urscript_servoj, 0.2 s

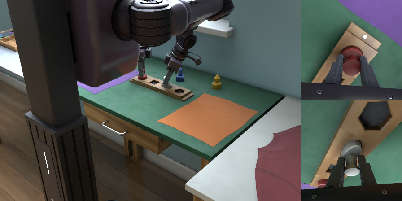R joints 90 2 -120 68 -46 30 40, 482 85 788, -23 34 -91, -83 -55 0, 23. L joints 93 43 -116 95 -66 0 82, 482 229 789, 0 0 -100, 86 50 0, 27. Torso joints 689. Base. Camera -552 -809 1430, 64 61 -47, 68 -73 -4
servoj([1.5708, 0.0359, -2.0952, 1.1809, -0.8044, 0.5277, 0.7040]) # right
rq_move(202) # right
servoj([1.6235, 0.7541, -2.0331, 1.6622, -1.1439, -0.0040, 1.4252]) # left
rq_move(193) # left
set_torso([0.689])
set_base([0.000, 0.000, 0.0000])

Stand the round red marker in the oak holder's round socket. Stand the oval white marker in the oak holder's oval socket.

servoj([1.5730, 0.0318, -2.0980, 1.1756, -0.8088, 0.5300, 0.7033]) # right
rq_move(255) # right
servoj([1.6207, 0.7527, -2.0340, 1.6599, -1.1406, -0.0055, 1.4244]) # left
rq_move(254) # left
set_base([0.000, 0.000, 0.0001])
